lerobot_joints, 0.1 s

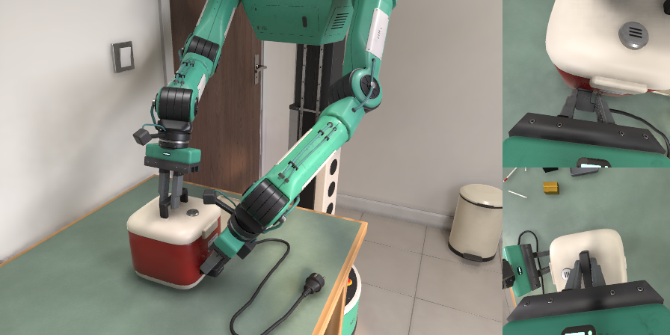R joints 52 -17 -38 36 14 -72 24, 738 97 961, 26 6 -96, 22 -97 0, 18. L joints 44 14 -35 31 74 -62 -88, 723 199 841, 13 -56 -81, -97 -23 0, 34. Torso joints 871. Camera 1273 703 1382, -74 -54 -39, -59 81 1
{"right_j1.pos": 51.5, "right_j2.pos": -16.5, "right_j3.pos": -38.4, "right_j4.pos": 35.6, "right_j5.pos": 14.4, "right_j6.pos": -72.1, "right_j7.pos": 23.6, "right_grip.pos": 16, "left_j1.pos": 43.8, "left_j2.pos": 13.9, "left_j3.pos": -35.1, "left_j4.pos": 31.4, "left_j5.pos": 73.6, "left_j6.pos": -62.4, "left_j7.pos": -88.1, "left_grip.pos": 31, "t1.pos": 870.7}

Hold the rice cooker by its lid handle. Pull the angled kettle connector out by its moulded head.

{"right_j1.pos": 51.8, "right_j2.pos": -16.9, "right_j3.pos": -38.3, "right_j4.pos": 33.3, "right_j5.pos": 14.5, "right_j6.pos": -70.4, "right_j7.pos": 22.9, "right_grip.pos": 0, "left_j1.pos": 43.2, "left_j2.pos": 14.8, "left_j3.pos": -35.3, "left_j4.pos": 32.9, "left_j5.pos": 73.2, "left_j6.pos": -62.5, "left_j7.pos": -86.9, "left_grip.pos": 22, "t1.pos": 870.3}
